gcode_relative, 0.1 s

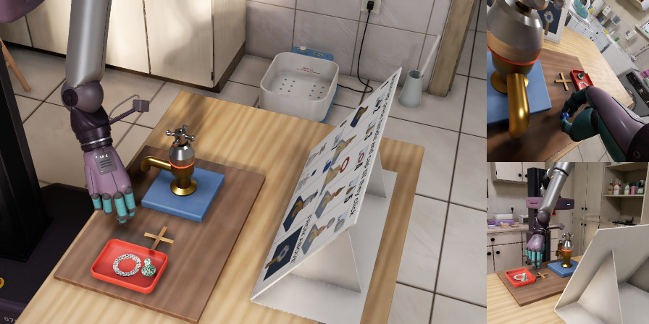R 440 -328 26, 0 0 -100, 65 -76 0, 11, tips 15 36 122, 23 62 124, 6 61 123, -10 40 64, -21 39 57. Camera 860 -1102 946, -17 72 -68, 97 25 2

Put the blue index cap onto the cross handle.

G91 G1 X0.0 Y0.3 Z0.6 A0.0 B0.0 C0.0 S0.0
M100 (index) -0.5 -1.3 -0.2
M100 (ring) 0.0 -0.1 -1.1
